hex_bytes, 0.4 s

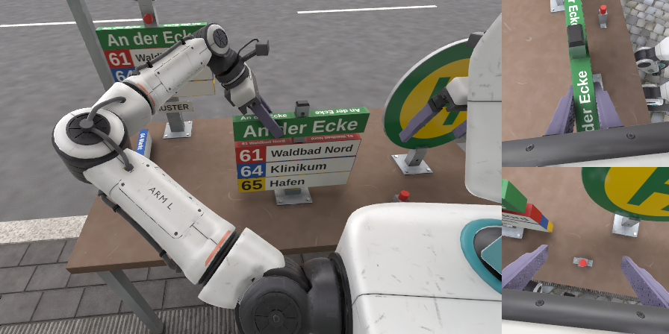R 425 398 517, -8 94 34, 99 3 12, 128. L 57 410 567, 55 83 5, 9 0 -100, 29. Base. Camera 664, -1 69 72, 100 2 0

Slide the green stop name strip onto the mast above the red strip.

80080080080080080000077780C8D68157F7814940800800800
